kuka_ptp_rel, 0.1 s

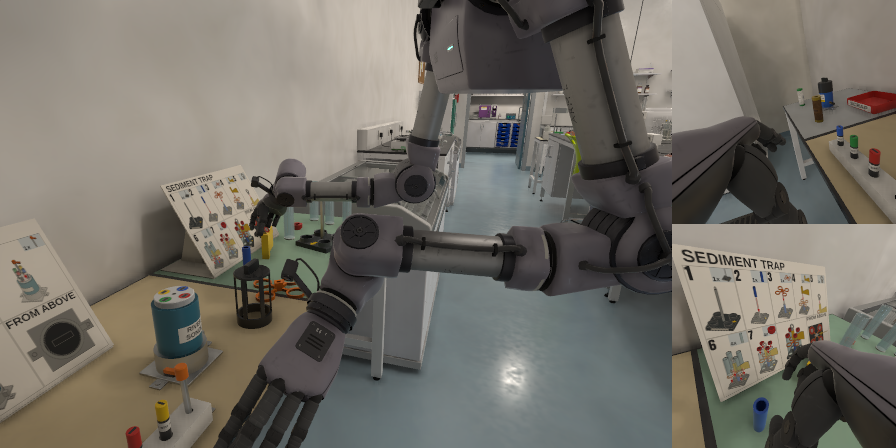R joints 2 7 87 -21 -59 85, 513 -377 927, 36 20 -91, 36 -93 -7, 29, tips 15 16 111, 24 76 110, 5 43 74, -11 40 66, -27 37 60. L joints -29 4 122 134 67 -82, 325 315 931, 44 12 -89, -16 -96 -21, 96, tips 15 12 123, 26 -105 124, 5 -106 125, -16 -106 122, -40 -102 103. Torso joints 629. Base. Camera 204 681 1284, 7 -95 -29, -100 -7 0

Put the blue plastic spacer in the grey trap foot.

R: PTP_REL {A1 0.25, A2 -0.22, A3 -0.98, A4 -0.60, A5 0.69, A6 0.30}
R: GRIP(27.8)
R: SET_thumb({thumb_x 0.0, thumb_y -2.7, thumb_z -2.1})
R: SET_index({index_x 0.3, index_y 2.9, index_z 1.2})
R: SET_middle({middle_x 0.0, middle_y 0.0, middle_z 1.9})
R: SET_ring({ring_x 0.0, ring_y 1.0, ring_z 1.0})
